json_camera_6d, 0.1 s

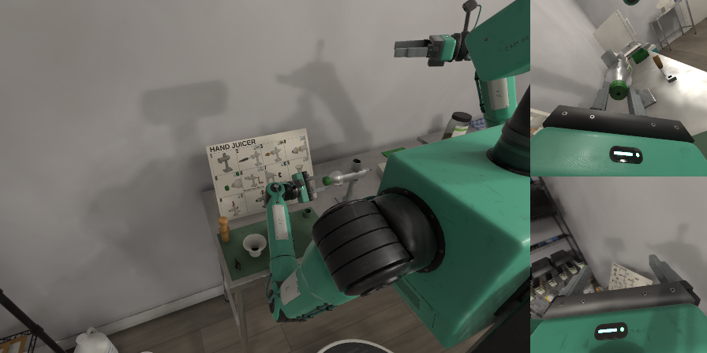R 366 -349 754, -93 -12 35, 36 -52 77, 110. L 229 19 1050, 93 -22 28, 25 97 -6, 33. Base. Camera 796, -1 -80 -60
{"right": {"position": [0.366, -0.349, 0.754], "rotation": [-0.090, -0.844, -0.529, 0.361, -0.523, 0.772], "gripper": 0.110}, "left": {"position": [0.229, 0.019, 1.050], "rotation": [0.257, -0.129, -0.958, 0.251, 0.966, -0.063], "gripper": 0.033}, "base": [0.000, 0.000, 0.000]}

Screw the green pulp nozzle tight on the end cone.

{"right": {"position": [0.357, -0.331, 0.768], "rotation": [-0.157, -0.839, -0.521, 0.364, -0.539, 0.760], "gripper": 0.110}, "left": {"position": [0.228, 0.020, 1.050], "rotation": [0.259, -0.126, -0.958, 0.249, 0.967, -0.060], "gripper": 0.020}, "base": [0.000, 0.000, 0.000]}
